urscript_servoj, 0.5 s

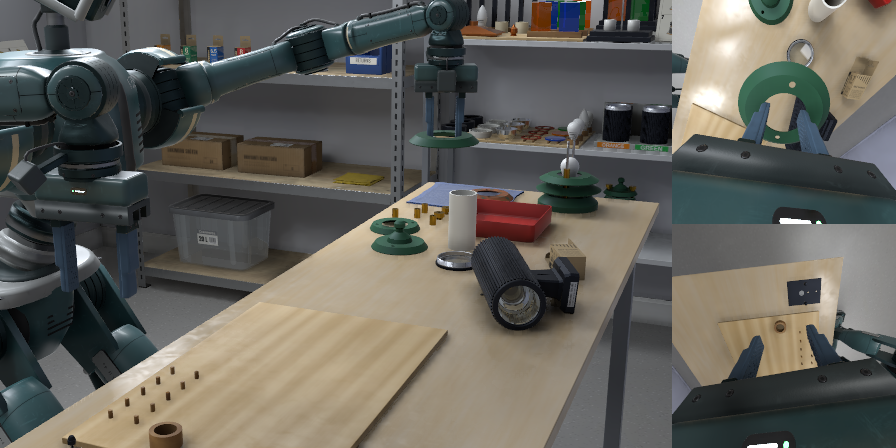R joints 131 67 -124 94 -75 94 103, 444 -408 988, 0 0 -100, -99 -17 0, 61. L joints 112 53 -100 62 98 -104 -58, 529 437 1029, 0 0 -100, 92 39 0, 39. Torso joints 315. Base. Camera 1095 -1131 1311, -43 86 -27, 89 45 -1
servoj([2.2930, 1.1638, -2.1691, 1.6408, -1.3028, 1.6336, 1.8063]) # right
rq_move(114) # right
servoj([1.9622, 0.9228, -1.7422, 1.0889, 1.7121, -1.8079, -1.0131]) # left
rq_move(164) # left
set_torso([0.315])
set_base([0.000, 0.000, 0.0000])

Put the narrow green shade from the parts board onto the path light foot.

rq_move(154) # left
set_base([-0.010, 0.053, -0.0209])
